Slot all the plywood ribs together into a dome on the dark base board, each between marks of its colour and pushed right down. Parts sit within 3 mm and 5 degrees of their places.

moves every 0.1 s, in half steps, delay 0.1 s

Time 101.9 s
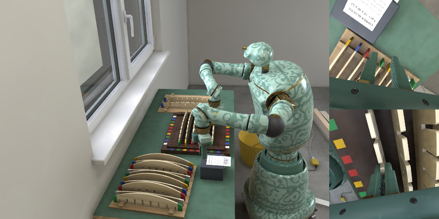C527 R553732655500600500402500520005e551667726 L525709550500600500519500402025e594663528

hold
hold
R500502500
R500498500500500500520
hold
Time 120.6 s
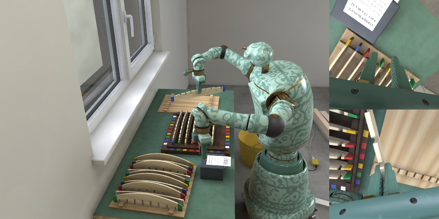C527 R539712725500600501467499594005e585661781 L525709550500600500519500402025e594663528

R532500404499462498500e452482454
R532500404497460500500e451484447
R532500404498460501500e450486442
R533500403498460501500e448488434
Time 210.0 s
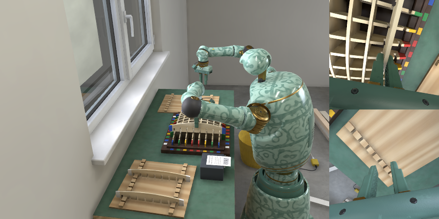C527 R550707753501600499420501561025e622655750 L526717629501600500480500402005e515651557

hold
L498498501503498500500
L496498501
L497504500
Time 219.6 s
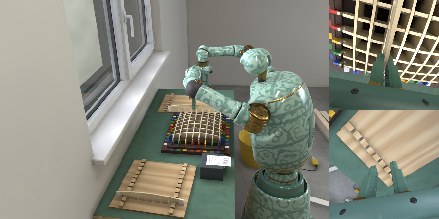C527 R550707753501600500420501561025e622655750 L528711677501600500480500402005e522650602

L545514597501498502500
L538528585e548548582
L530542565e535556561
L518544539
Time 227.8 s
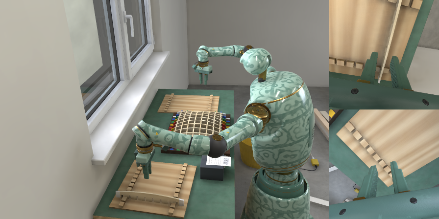C527 R550707753501600499420501561025e622655750 L463714524500600500474500403025e533674513

L495586484
L497584487
L499574493
L501556494
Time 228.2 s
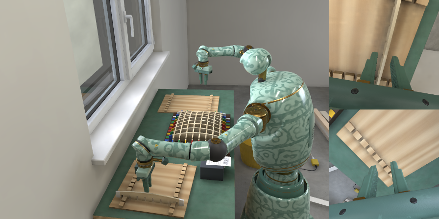C527 R550707753501600499420501561025e622655750 L461731522500600500474500403025e534678512

L502536499
L502518499
hold
hold
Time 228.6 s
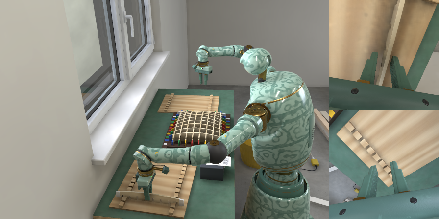C527 R550707753501600499420501561025e622655750 L461740521500600500474500403025e534680513

L500498500500500500475
hold
hold
hold
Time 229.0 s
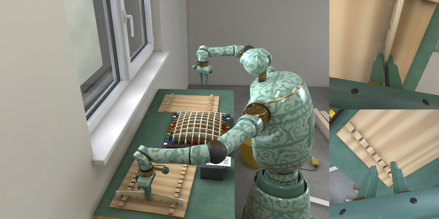C527 R550707753501600499420501561025e622655750 L461740521500600500475500403005e534680513

hold
hold
L503478500
L502454503
L507430512
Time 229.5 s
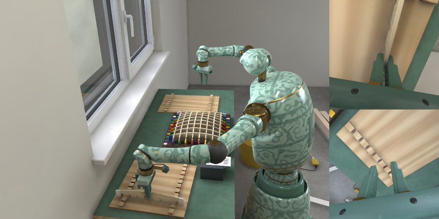C527 R550707753501600499420501561025e622655750 L461737521500600500475500403005e534680512

L517418525
L531428549
L545448571
L554470585502498499500
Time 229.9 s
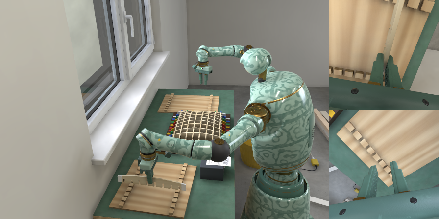C527 R550707753501600499420501561025e622655750 L466722529499600499474499403005e536677510

L557484590
L560494593
L561498595500498497500
L561500595e494492505
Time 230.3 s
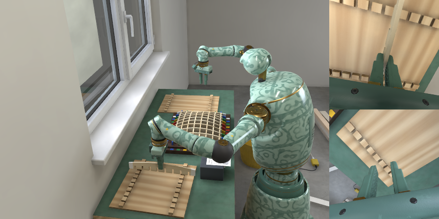C527 R550707753501600499420501561025e622655750 L478719548499600499475499403005e539676508

L561500595503498498500e489490506
L560498593
L560500593502498499500
L561500595
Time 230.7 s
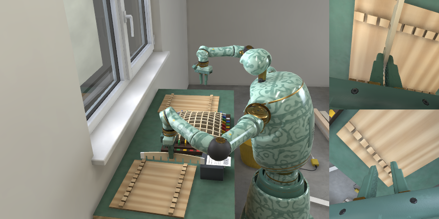C527 R550707753501600499420501561025e622655750 L491719567500600500477500403005e537675510

L561498592502498499500
L560498593
L560500593502498499500
L560500593
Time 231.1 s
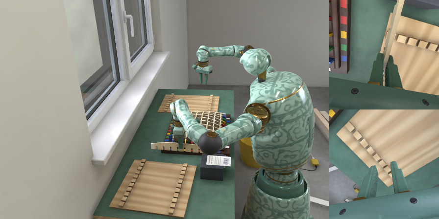C527 R550707753501600500420501561025e622655750 L503719587500600499478499402005e529673517

L560500593502498499500e456474564
L560500593
L560502590502498499500
L554508582
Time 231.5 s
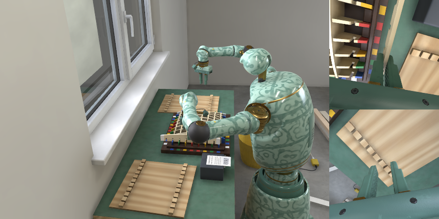C527 R550707753501600500420501561025e622655750 L516719606500600499480499402005e520668531

L545512571
L534518550
L521520530
L510512513
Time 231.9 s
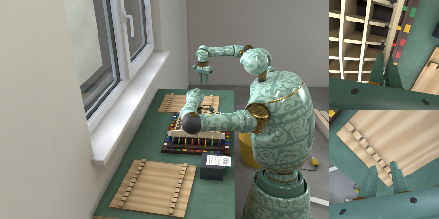C527 R550707754501600499420501561025e622655750 L524723619501600499480499402005e514665546

L505504504
hold
hold
L494502499
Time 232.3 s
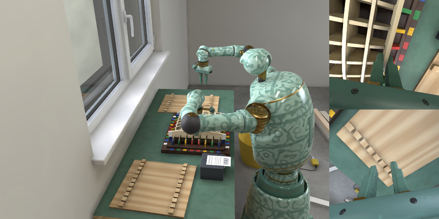C527 R550707753501600499420501561025e622655750 L525724620501600500480500402005e513666548

L489502499501500502500
hold
L499496498
L500500500
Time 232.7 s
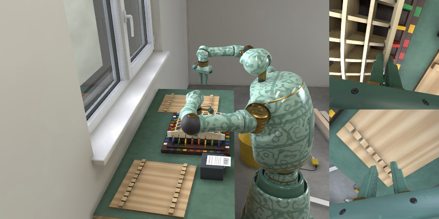C527 R550707753501600499420501561025e622655750 L523724620500600500480500402005e513667548

L500506500
L502514499
L502518499
L502520499
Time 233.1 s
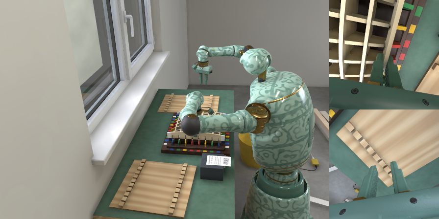C527 R550707753501600499420501561025e622655750 L523726620500600500480500402005e513668548

L500518500
L503518500
L503518500
L502524499
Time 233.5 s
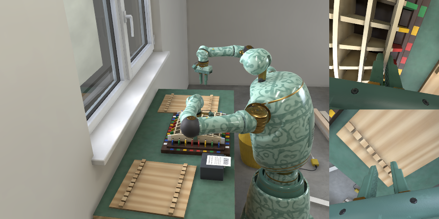C527 R550707753501600499420501561025e622655750 L523731620500600500480500402005e513670548

L502528499
L502524499
L500516500
L500508500
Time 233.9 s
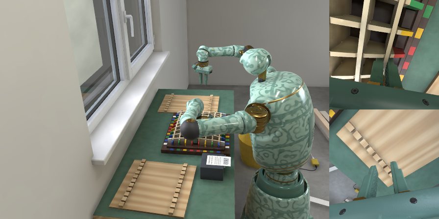C527 R550707753501600499420501561025e622655750 L523736620501600500480500402005e512674548

hold
hold
L500502500
L500500500501500502520
hold
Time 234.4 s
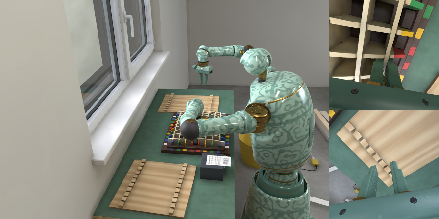C527 R550707753501600499420501561025e622655750 L523736620501600500480500402005e512674548

hold
L502498499500500500500
L502494499
L500478500
L500458500
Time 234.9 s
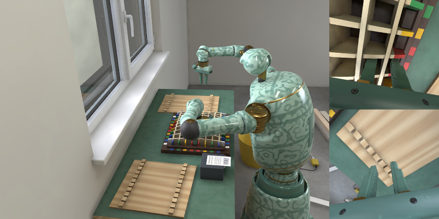C527 R550707753501600499420501561025e622655750 L523736620501600501480501402025e512674548

L500432497
L498412491
L494414466
L489428437
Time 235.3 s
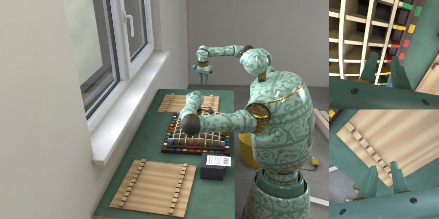C527 R550707753501600499420501561025e622655750 L523723619500600501480501402025e514666546

L485450413
L484466401
L483478397
L482484395
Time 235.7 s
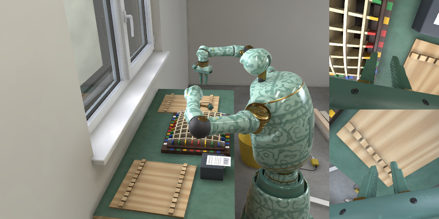C527 R550707753501600499420501561025e622655750 L520711603500600501480501402025e522663530

L482486395
L481488398
L483490407
L487490419
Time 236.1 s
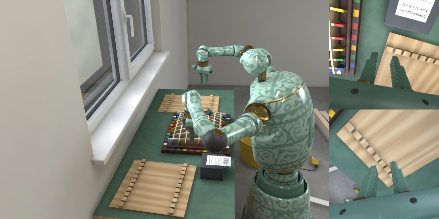C527 R550707753501600499420501561025e622655750 L516708581500600502480502402025e535669512

L491492439
L492496458
L496498478
hold
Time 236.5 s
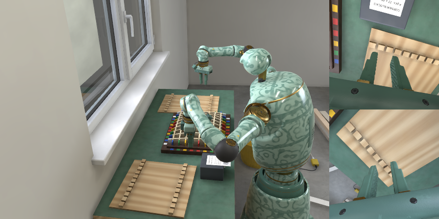C527 R550707753501600499420501561025e622655750 L513706568500600502480501402025e544674505

hold
hold
hold
hold
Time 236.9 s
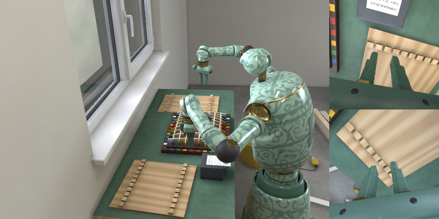C527 R550707753501600499420501561025e622655750 L513706567500600501480501402025e544674505

hold
hold
hold
hold
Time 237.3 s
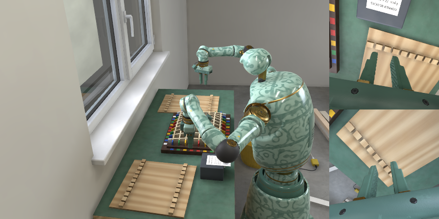C527 R550707753501600499420501561025e622655750 L513706567500600501480501402025e544674505

hold
hold
hold
hold
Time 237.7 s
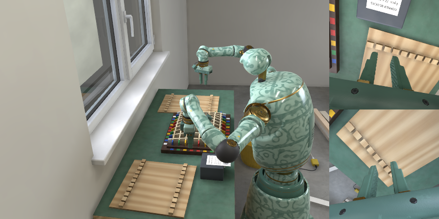C527 R550707753501600499420501561025e622655750 L513706567500600501480501402025e544674505

done
